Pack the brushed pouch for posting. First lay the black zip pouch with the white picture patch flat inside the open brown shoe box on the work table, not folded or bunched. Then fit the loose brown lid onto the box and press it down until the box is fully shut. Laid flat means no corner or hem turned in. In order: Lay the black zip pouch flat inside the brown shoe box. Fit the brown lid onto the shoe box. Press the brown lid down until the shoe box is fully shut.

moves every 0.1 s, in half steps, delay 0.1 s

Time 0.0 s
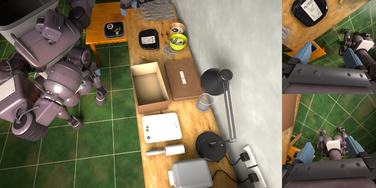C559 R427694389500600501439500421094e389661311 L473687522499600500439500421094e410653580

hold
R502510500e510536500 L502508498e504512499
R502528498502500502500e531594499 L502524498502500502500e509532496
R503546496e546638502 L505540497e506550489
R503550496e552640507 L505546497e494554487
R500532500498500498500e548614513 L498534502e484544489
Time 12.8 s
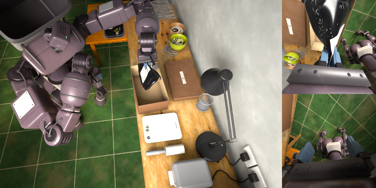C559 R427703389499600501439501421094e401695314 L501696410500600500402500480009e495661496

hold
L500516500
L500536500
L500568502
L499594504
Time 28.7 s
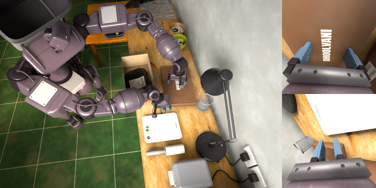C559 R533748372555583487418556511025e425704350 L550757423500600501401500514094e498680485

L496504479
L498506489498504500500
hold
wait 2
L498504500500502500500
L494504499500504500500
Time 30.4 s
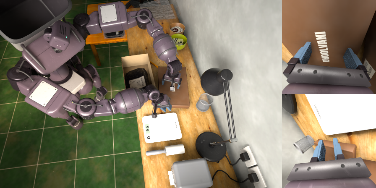C559 R533748372555583487418556511025e425704350 L541757422500600501405500531094e498678489

hold
R502502502 L500494502
R503504505500496500497 L501484506500500500496
R504504509500490498500 L505470529499494504500
R506504509500486498500 L508466556501490506491
R506510511500486498500 L515476586502486511500
R506514511500486498500 L517494599504484513485
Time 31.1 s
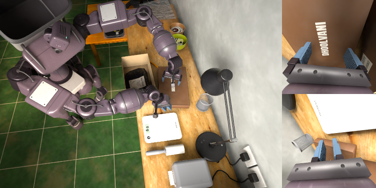C559 R534749373556582491418557506022e425705351 L542752429497600501404497527090e497674497

R504520509500490498500 L519502609505480515500
R503520505 L519502609506480513494
R502524502 L519500609506480513500
R500524500 L516504604506482513497
R500528500 L515518588506484513500
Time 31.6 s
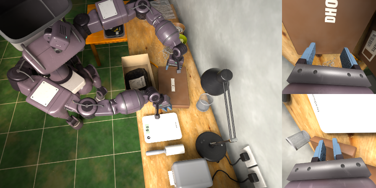C559 R535754375557582494418558501022e425708353 L547751456485599504402485510070e494673510

R500524500 L510532567504488509500e499502508
R500524500 L506546536501494504500e504504491
R500522500 L504548513e505508483
R500516500 L500540500e508510479
R500512500 L500526500e505504485
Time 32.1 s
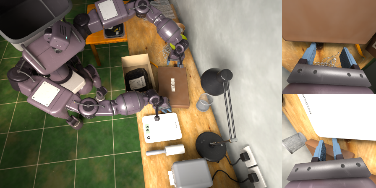C559 R535760375557582494418558501022e425710355 L549760468479598504402479503070e495674509

L500514500
hold
hold
hold
hold
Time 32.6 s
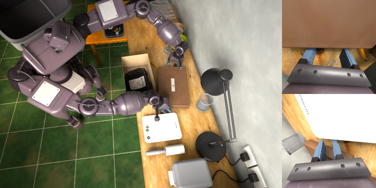C559 R535761375558582494418558501022e425711355 L549763468480598504402479503070e495675508

R502502502500498502500 L499500492
R501504508 L495496481502498500500
R502504513 L495496473
R501504514 L497498473
R507502518500498500500 L498498475
hold
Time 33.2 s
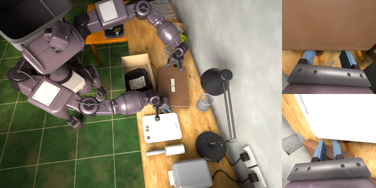C559 R535761375557582494418557500023e425711356 L548762465479598506402479502070e496675506

R505502515 L497500483
L498500487
R504502513
R503502515
L498500487
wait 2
R503498515 L498494487
R503488515 L498484487
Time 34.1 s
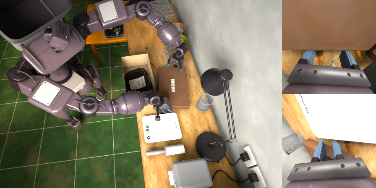C559 R535761375557582494418557499023e426710356 L548762465479598506402479502070e496675505

R503472515 L498470487
R505452515500498498500 L502456488498502500500
R505448517 L502450488
R505456517 L500458488
R503472517 L498470489
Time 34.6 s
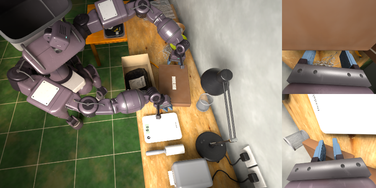C559 R536752375557582494418557499023e426706354 L549753464479598506402479502070e495671508

hold
hold
hold
R501496514 L498498487
R501484516 L498486487
R503470517 L498470487
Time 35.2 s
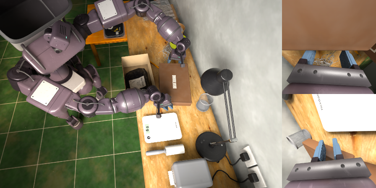C559 R536750375557582494418557499023e426705353 L549751464479598506402479502070e495670509

R503446517 L498446489
R503424517 L498426489
R501410516 L496412489
R494408519 L489408492
R476420522500496498500 L462422499498498500500
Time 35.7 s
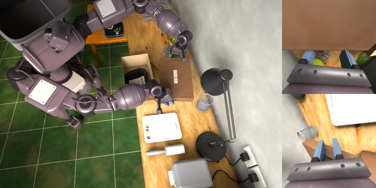C559 R536735376557582494418557499023e427698351 L549735465480598506402479502070e493666512

R455436526499494496500 L434440504496496497500
R435458531497492495500 L411464510497494495500
R425478533497492493500 L403482511497494495500
R423494533499490494500 L396496512497494495500
R423496533499490494500 L397500510495494495500
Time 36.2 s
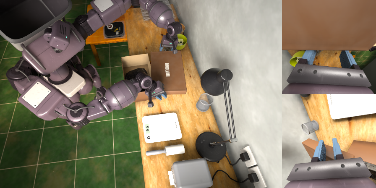C559 R522723379560580496420560494023e421693338 L531725468483598503401483497070e485665530

R421490534497490495500 L394500511495492495500
R421492534497490493500 L394500513495492495500
R421492534497490493500 L396498512497494495500
R421496534499490494500 L398498512497494495500
R421494534499490496500 L396502512495492495500
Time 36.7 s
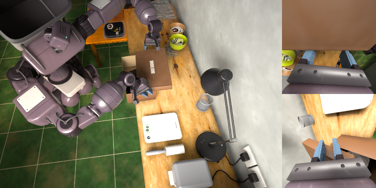C559 R501721384565576498425564486023e410695323 L503726473489599500401489491070e470673551

R419492534497490495500 L396502514495492495500
R421490532497490493500 L398502514495492495500
R426496529499492494500 L408500512497494495500
R440496526499494496500 L427502509496494497500
R464496520498494498500 L455500504
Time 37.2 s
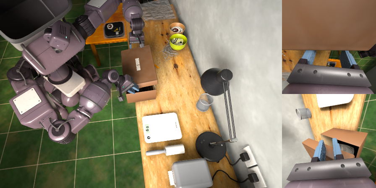C559 R483720389568573500429567480023e404696316 L480726478494600496401493485070e458679563

R483496515 L478500498
hold
hold
R498500512
hold
R498510512 L499508496
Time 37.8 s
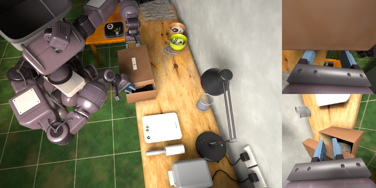C559 R481720389568573501429567479022e403696316 L477726478493600496402493484070e456680564

R497528516 L498526498
R497540516 L496538497500498500500
R498540514 L499536496
R500528510 L504524491
R507512505 L510512488
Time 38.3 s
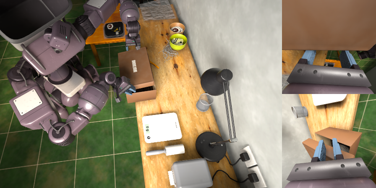C559 R481727390569573501429567479022e403700316 L476733479493600496402493484070e456680564

R514506502502498500500 L515504482
R516510501504498503500 L516502480499498504500
R514512501503498507500 L513504482499498506500
R512514502503498509500 L515504484501500508500
R511512504503498507500 L515502484501500506500
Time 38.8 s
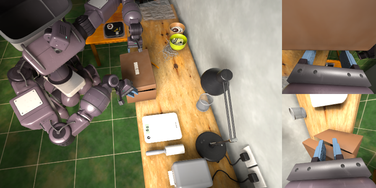C559 R485729388566575502427565480022e402701316 L480735477490599497402490484070e460679561

R511516504505498507500 L513500484503500507500
R511514506505498507500 L509502485501498506500
R511512506503498507500 L509500485501498506500
R511514506503498505500 L511502484499500504500
R509510506501500504500 L513500484500500502500
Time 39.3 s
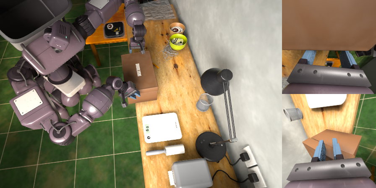C559 R488732385561579504423561481022e403702317 L483736475483599499403483483070e465677557

R504504509 L508498487
hold
R499502514502498500500
hold
hold
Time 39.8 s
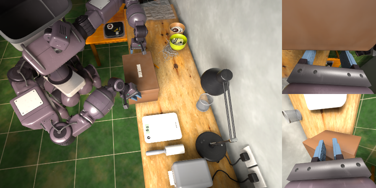C559 R489733384561579504422560482022e403702317 L484736475482598500403483483070e466676556

hold
R499500514 L504496491500500500500
R502504511501498504500 L508500487500500502500
R507510505503498507500 L509502485501498504500
R512518502505498507500 L512506480501498506500
R517516495503498507500 L517506475501498506500
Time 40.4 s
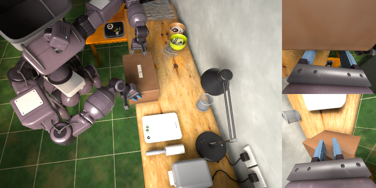C559 R490735383559581505421558482022e403702317 L485736474480598501403481483070e468675554

R523510484 L526506466
R531504477 L531504461
R534504470 L536502456
R537504464 L539502454
R535504464 L538502458
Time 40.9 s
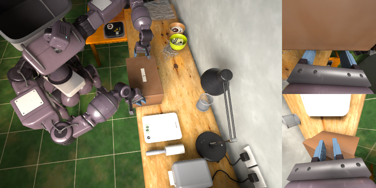C559 R496737377557582506420557482022e403702317 L491738467478597502404478483070e475672547

R532504467 L533504465
R525504472 L525506474
R518506479 L517506483
R508508489 L508508489
R502510500 L503512492
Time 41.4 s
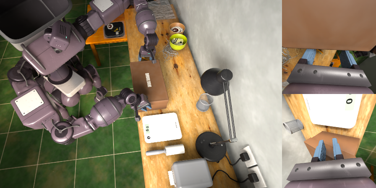C559 R504739369557582506420557482022e404703318 L498739460478598501404479483070e481668537

R501512506 L501514492
R500512510 L501510492
L501504492
hold
hold
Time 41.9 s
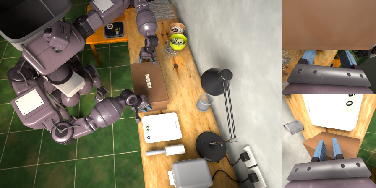C559 R504740368557582506420557483023e404703318 L498741459478598501404479483070e482667536

R501506506 L500500498
R502502500 L500494502
R505484497 L499480508
R507462493 L496462509
R512442500 L491444504
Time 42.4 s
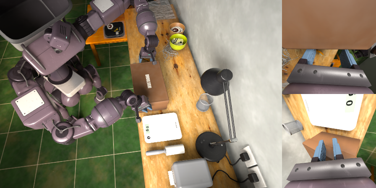C559 R504740368557582507420557482022e404703318 L498740460478598501404479483070e481668537

R516442513 L487440492
R524464535 L483460469
R532488550 L479488447
R533510555 L480510443
R526516545 L484518454
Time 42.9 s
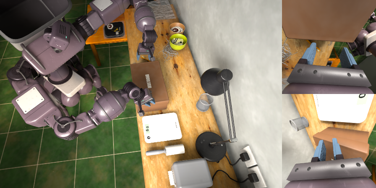C559 R510730375557582506420557482022e412698325 L494730453478598501404479482070e483666533

R513522527 L489522474
R504524511 L496524489
R502526502 L500522498
R502528502 L502516500
R502528502502500502503 L502514498
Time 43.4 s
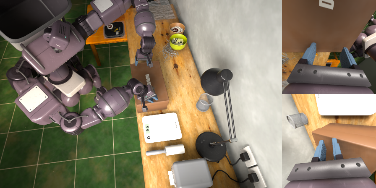C559 R512732380557582506420557482021e414699328 L492734448479598501404479482070e485664529

R502528502502500502503
hold
hold
hold
hold
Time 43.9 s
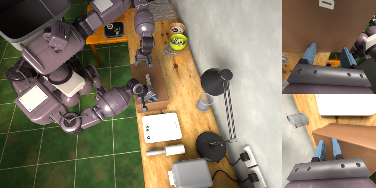C559 R512732380558581506420558482022e414699328 L492734448480598502403481482069e486664529

hold
R502518502 L502504500
R502508500 L502492500
R502486500 L502470500
R499462496 L501448504
R493436482 L498432520
